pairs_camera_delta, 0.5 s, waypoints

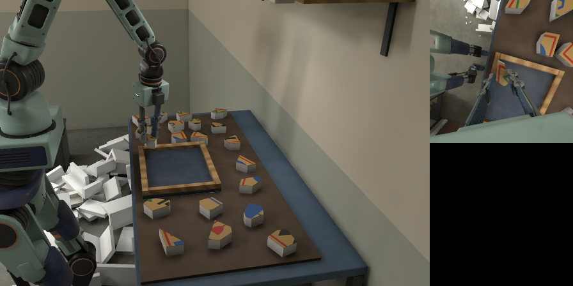R -212 -28 1356, -11 84 53, 74 -28 61, 31. Base. Camera 683, 1 -90 -44

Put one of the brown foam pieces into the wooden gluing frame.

position x=+1 y=+24 z=+12 rotation rx=+0.4 ry=+1.7 rz=+0.6 grip=-3 | base forward=+0 left=+0 turn_left=+0.0
